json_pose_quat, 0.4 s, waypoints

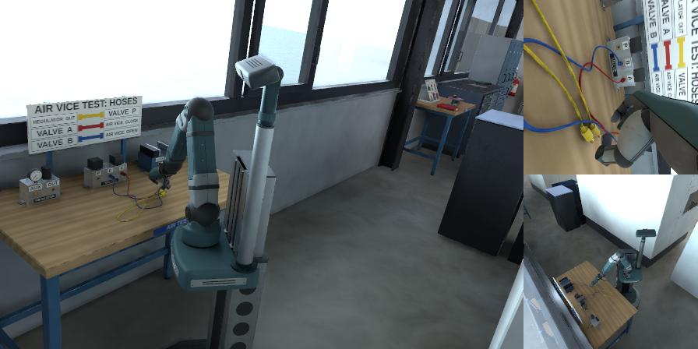R 160 -493 47, -34 -46 -82, 75 -66 6, 15, tips 17 26 106, 17 68 107, 6 44 75. Base. Camera 319 1305 861, -30 -88 -36, -95 27 15
{"arm": {"position": [0.160, -0.493, 0.047], "rotation": [0.147, 0.874, 0.383, -0.259], "gripper": 0.015, "thumb": [0.017, 0.026, 0.106], "index": [0.017, 0.068, 0.107], "middle": [0.006, 0.044, 0.075]}, "base": [0.000, 0.000, 0.000]}

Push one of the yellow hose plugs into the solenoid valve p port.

{"arm": {"position": [0.150, -0.489, 0.043], "rotation": [0.150, 0.843, 0.419, -0.303], "thumb": [0.017, 0.025, 0.107]}, "base": [0.000, 0.000, 0.001]}
